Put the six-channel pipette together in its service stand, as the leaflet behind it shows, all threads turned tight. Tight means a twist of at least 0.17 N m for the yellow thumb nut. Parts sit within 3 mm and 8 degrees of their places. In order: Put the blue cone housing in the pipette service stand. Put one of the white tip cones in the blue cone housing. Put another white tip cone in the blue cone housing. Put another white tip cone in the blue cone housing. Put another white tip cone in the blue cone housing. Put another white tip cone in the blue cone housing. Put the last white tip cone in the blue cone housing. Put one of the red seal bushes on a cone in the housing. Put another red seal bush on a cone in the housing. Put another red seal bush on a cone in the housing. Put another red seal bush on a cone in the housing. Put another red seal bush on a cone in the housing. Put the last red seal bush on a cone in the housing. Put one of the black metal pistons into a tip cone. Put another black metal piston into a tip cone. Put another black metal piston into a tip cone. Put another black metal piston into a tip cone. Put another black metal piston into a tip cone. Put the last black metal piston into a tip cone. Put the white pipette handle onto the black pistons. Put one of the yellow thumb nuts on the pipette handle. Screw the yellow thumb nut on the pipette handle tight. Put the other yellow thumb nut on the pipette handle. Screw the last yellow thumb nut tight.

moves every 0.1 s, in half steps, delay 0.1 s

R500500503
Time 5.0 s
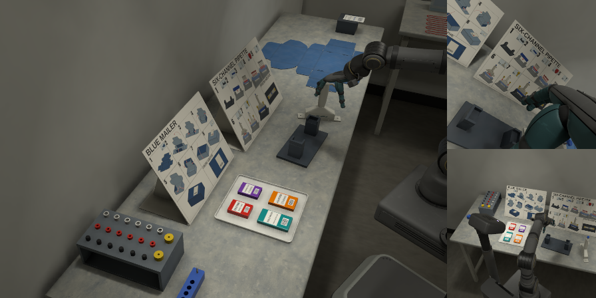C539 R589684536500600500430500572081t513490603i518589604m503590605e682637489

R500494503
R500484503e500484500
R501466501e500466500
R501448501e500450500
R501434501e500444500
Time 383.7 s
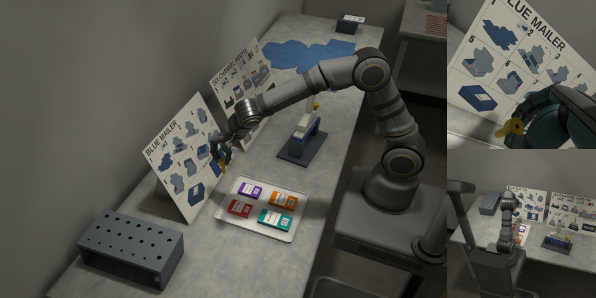C539 R507706489510599489432515572018t512523604i520554605m505553605e592621472

R602496601503540501500
R605496598504540500500
R608496596505540502500
R611496591507540502500
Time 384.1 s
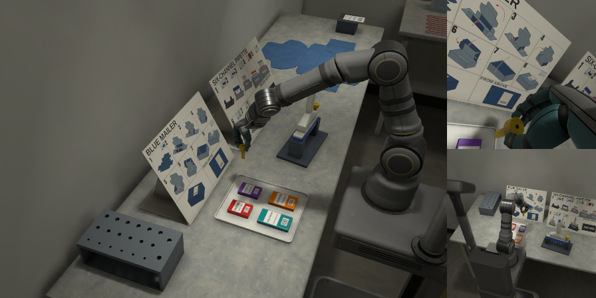C539 R523706505506599489450512586018t512523604i520554605m505553605e601616471

R612496588508540504500
R613496586510540503500
R615496585510540503500
R617498584509540501500
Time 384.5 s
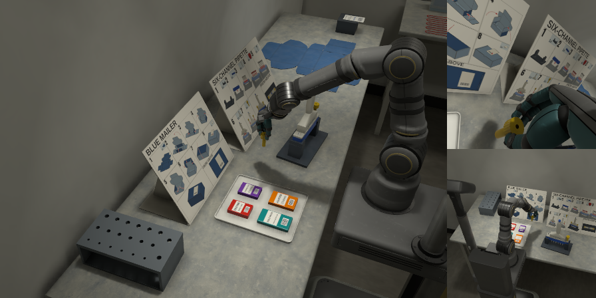C539 R541705519502600493470507595018t512523604i520554605m505553605e610614468

R616498583509540501500
R614500581509538501500
R606502578508538499500
R595510571508534499500
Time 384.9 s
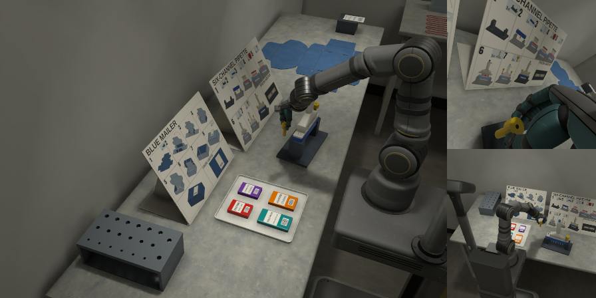C539 R560705533500600498492502600018t512523604i520554605m505553605e615613467

R578518561506530498500
R555522546504522499500
hold
R513508512
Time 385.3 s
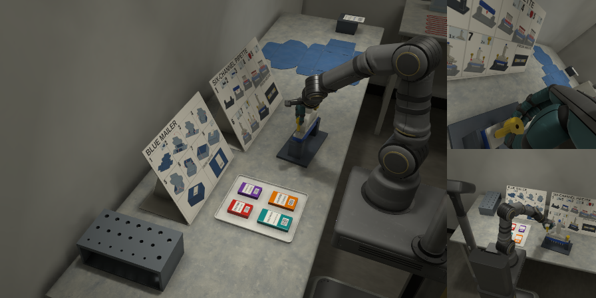C539 R570708541500600500506500600018t512523604i520554605m505553605e614613470

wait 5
R498500501
hold
R496500501
hold
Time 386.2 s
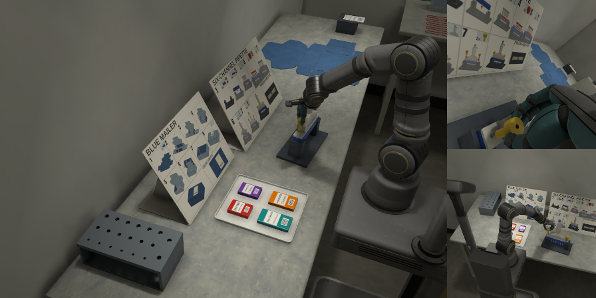C539 R571708542500600500506500600018t512523604i520554605m505553605e614613470

R498500501
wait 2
R501502502
R500506504501500497500
R500510506
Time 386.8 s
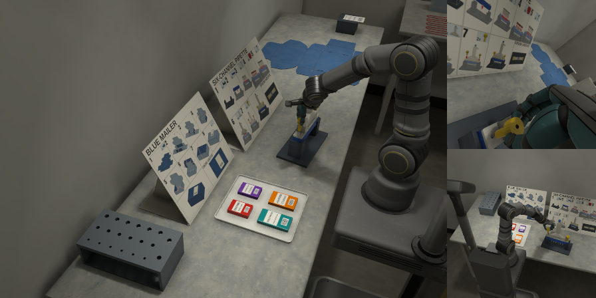C539 R571709542501600500506500600018t512523604i520554605m505553605e613613470

R500514504
R499514503
R500514500499500498500
R500514500
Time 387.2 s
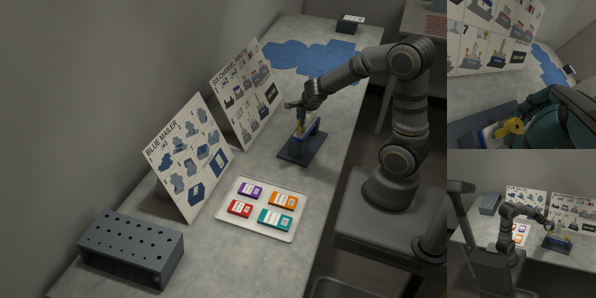C539 R571711542502600501506499600018t512523604i520554605m505553605e612614471

R500514500500500500500
R500514500499500503500
R500512500
R500508500499500503500
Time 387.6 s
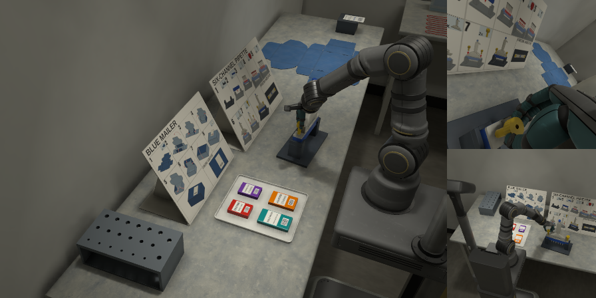C539 R571713542501600500506500600018t512523604i520554605m505553605e611614472

hold
hold
R498500501
hold
hold
